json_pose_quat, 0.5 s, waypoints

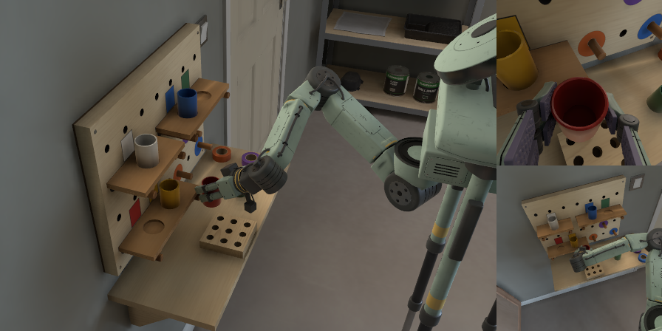R 738 135 193, 73 -32 -61, -40 -92 0, 50. Base. Camera 311 1156 1100, 24 -76 -60, -95 -31 2
{"arm": {"position": [0.738, 0.135, 0.193], "rotation": [0.090, 0.878, -0.184, 0.432], "gripper": 0.050}, "base": [0.000, 0.000, 0.000]}

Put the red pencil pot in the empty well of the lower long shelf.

{"arm": {"position": [0.798, 0.261, 0.235], "rotation": [0.022, 0.894, -0.043, 0.446], "gripper": 0.044}}
